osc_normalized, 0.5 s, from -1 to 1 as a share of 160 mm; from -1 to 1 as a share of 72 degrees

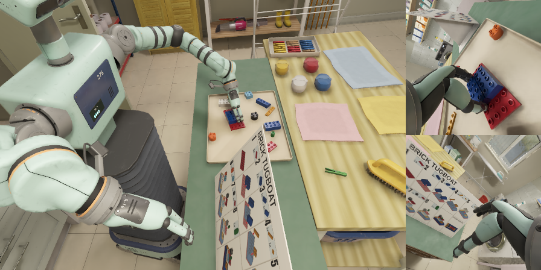R 425 -364 352, 0 0 -100, 100 0 0, 81, tips 13 -10 103, 18 89 104, 3 90 105. L 474 276 26, 17 4 -99, -42 91 -4, 58, tips 11 -7 104, 18 -78 106, 5 -77 105. Base. Camera 570 -483 748, -23 64 -74, 97 22 -11

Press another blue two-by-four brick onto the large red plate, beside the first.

[0.014, 0.008, -0.002, -0.001, 0.001, 0.000, -1.00, 0.000, 0.000, 0.000, 0.000, 0.000, 0.000, 0.000, 0.000, 0.000, 0.005, -0.002, 0.066, 0.000, 0.002, 0.000, -0.06, -0.010, 0.081, 0.026, 0.005, -0.045, -0.005, 0.002, -0.039, 0.007, 0.000, 0.000, 0.000]
